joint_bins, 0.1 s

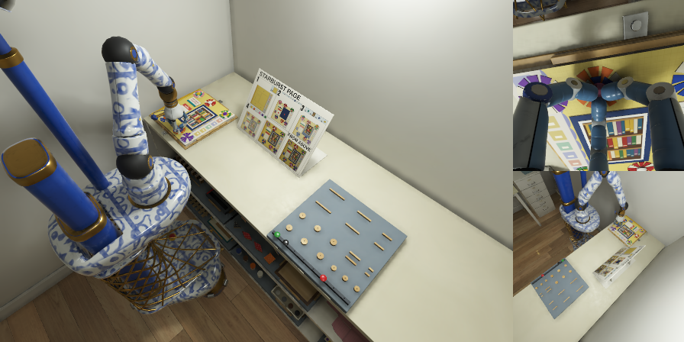R joints -48 28 -8 119 7 33 -14, 356 267 26, 0 1 -100, 64 77 1, 6, tips 0 -10 134, 10 7 134, -10 6 134. Torso joints 489. Base. Camera -66 -723 983, 42 45 -79, 72 -69 0

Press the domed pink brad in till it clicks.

128 126 128 129 128 129 128 0 128 128 128 128 128 128 128 128 128 128 128 128 128
